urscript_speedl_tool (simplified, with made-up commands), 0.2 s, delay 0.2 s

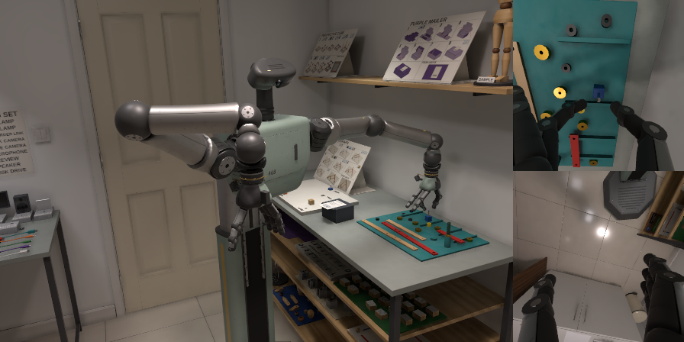R -28 449 984, -1 100 0, 75 1 66, 126, tips 0 -75 145, 23 74 147, 0 74 147, -23 74 147. L 765 719 1801, 0 100 0, 95 0 31, 34, tips 0 27 145, 23 -103 129, 0 -25 147, -23 -103 129. Base. Camera 800, -1 27 96, 100 5 0

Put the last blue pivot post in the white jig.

right: speedl(in_tool([0.000, 0.000, 0.000, 0.00, 0.00, 0.00]), a=5)
right: rq_move(0)
right: set_thumb([0.000, 0.000, 0.000])
right: set_index([0.000, 0.000, 0.000])
right: set_middle([0.000, 0.000, 0.000])
right: set_ring([0.000, 0.000, 0.000])
left: speedl(in_tool([0.001, 0.000, 0.098, -0.02, 0.01, -0.02]), a=5)
left: rq_move(186)
left: set_thumb([0.000, 0.000, 0.000])
left: set_index([0.000, 0.000, 0.000])
left: set_middle([0.000, 0.000, 0.000])
left: set_ring([0.000, 0.000, 0.000])
set_base([0.000, 0.000, 0.00])
